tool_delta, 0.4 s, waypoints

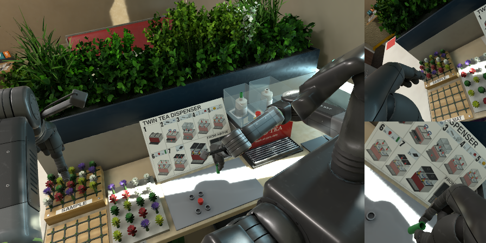R 53 691 681, -2 100 4, -33 -4 94, 2, tips 15 33 124, 16 56 126, 6 45 63, -10 43 56, -22 42 51. L -328 358 411, 0 100 0, 51 0 -86, 96, tips 15 12 123, 21 -106 124, 4 -106 125, -13 -107 122, -28 -104 102. Base. Camera 1670, -7 56 82, 99 13 0

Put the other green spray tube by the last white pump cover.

R430546437500500498498t501512497i502488496m500500500r500499500l501500500 L500500500500500500500
